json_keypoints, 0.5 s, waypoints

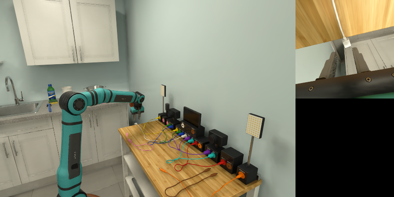R 709 220 916, 9 31 -95, -97 25 -1, 36. Camera -49 -911 1482, 60 76 -27, 78 -62 -3
{"arm": {"points": [697.9, 183.4, 1029.3, 735.8, 213.4, 916.0, 681.9, 227.5, 915.4]}}

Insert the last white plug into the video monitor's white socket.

{"arm": {"points": [686.7, 167.0, 979.8, 731.3, 222.3, 879.2, 676.7, 232.5, 876.0]}}
